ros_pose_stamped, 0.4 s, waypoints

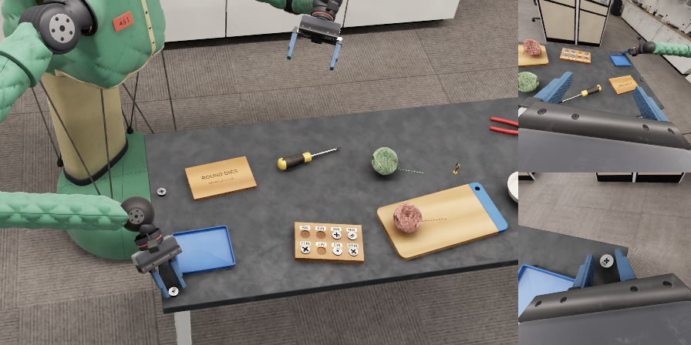R 728 -541 20, 72 -25 -65, -32 -95 0, 37. L 677 140 260, 32 -88 -34, -93 -36 7, 110. Camera 1342 -1195 1611, -32 53 -78, 82 57 5
right_pose: {position: {x: 0.7282, y: -0.5412, z: 0.0202}, orientation: {x: 0.896, y: -0.146, z: 0.414, w: 0.070}}
right_gripper: {position: 0.0368}
left_pose: {position: {x: 0.6767, y: 0.1396, z: 0.2595}, orientation: {x: 0.689, y: -0.445, z: 0.456, w: 0.347}}
left_gripper: {position: 0.1100}

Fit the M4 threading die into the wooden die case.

right_pose: {position: {x: 0.7288, y: -0.5403, z: 0.0195}, orientation: {x: 0.895, y: -0.146, z: 0.415, w: 0.070}}
right_gripper: {position: 0.0000}
left_pose: {position: {x: 0.6765, y: 0.1398, z: 0.2595}, orientation: {x: 0.688, y: -0.445, z: 0.456, w: 0.347}}
